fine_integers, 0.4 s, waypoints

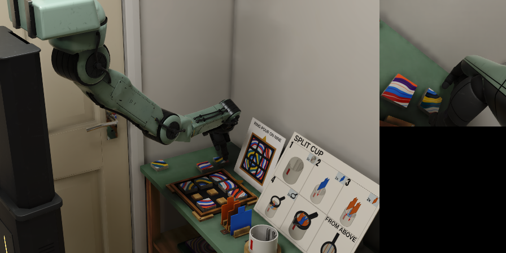R 755 228 851, 19 -7 -98, 31 95 0, 39, tips 19 16 149, 20 96 150, 8 53 90, -13 48 79. Camera -564 -1308 1962, 54 71 -44, 80 -60 1
75465,22844,85125,4674,29010,-524,3918,1935,1608,14870,1971,9612,14981,766,5259,8953,-1333,4836,7936

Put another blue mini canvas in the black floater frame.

75584,22943,82042,4697,28991,-483,3933,1949,1534,14892,1972,9597,14979,745,5224,8907,-1336,4834,7945
